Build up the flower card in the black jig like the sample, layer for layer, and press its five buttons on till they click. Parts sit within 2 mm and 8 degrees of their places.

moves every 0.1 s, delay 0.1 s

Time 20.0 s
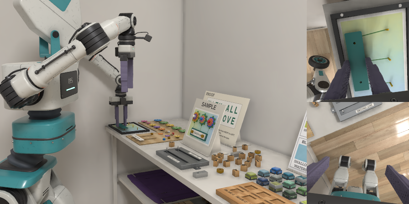C509 R476544582500600500493500400128e456496512 L454614724500600500590500544035e398499707

L501502499
L500505500
L500506500
L500506500
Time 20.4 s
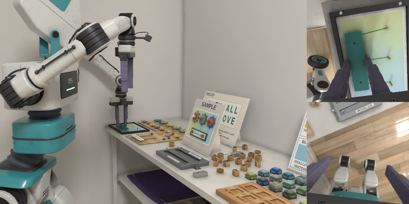C509 R476544582500600500493500400128e456496512 L455615723500600500590500544035e398500707

L500505500
L500503500
hold
hold
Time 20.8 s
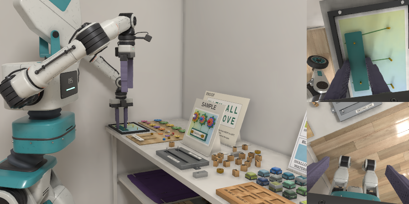C509 R476544582500600500493500400128e456496512 L455617723500600500590500544035e399501708

L500500500500500500510
L500500500500500500506
hold
hold
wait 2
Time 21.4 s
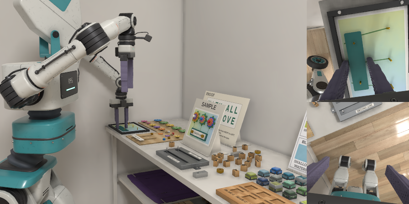C509 R476544582500600500493500400128e456496512 L455617723501600500590499544041e399501708

L500499500
L500494500
L501489498
L504487489
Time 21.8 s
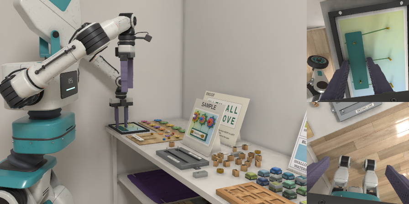C509 R476544582500600500493500400128e456496512 L455615723501600500590499544041e399500708

L509487479500500500496
L515489466
L519492456e516491494
L521495453
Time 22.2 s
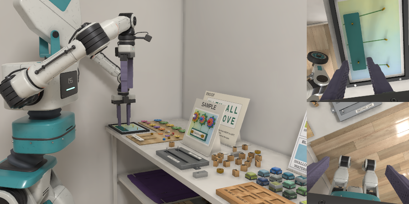C509 R476544582500600500493500400128e456496512 L460610711500600500590499544041e400497705

L521499452
L521501452
L521500452
L521499452e532499491
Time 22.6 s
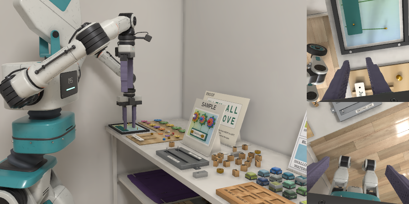C509 R476544582500600500493500400128e456496512 L470609690500600501590500544037e411495704

L521500453e535496486
L520501457
L517501463
L512502473
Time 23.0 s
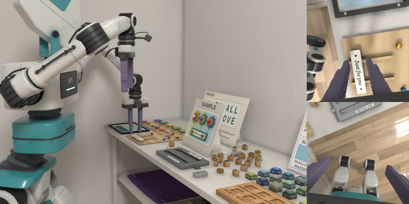C509 R476544582500600500493500400128e456496512 L479609670500600501590500544037e426494698

L508503483
L505505492
L502506498
L501504501499500500500
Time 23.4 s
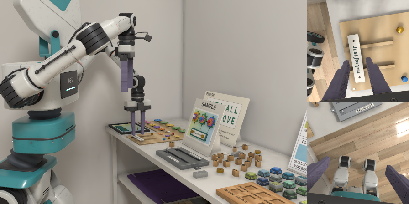C509 R476544582500600500493500400128e456496512 L482611664500600501590500544037e434494694

hold
hold
hold
L498500501
L496500501
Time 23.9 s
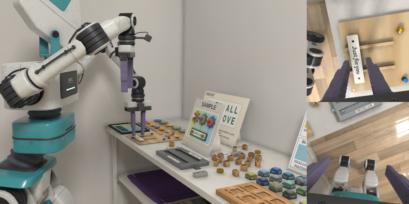C509 R476544582500600500493500400128e456496512 L482612664500600500590500544037e434494694

L497504501
L499508500
L500508500
L501505500
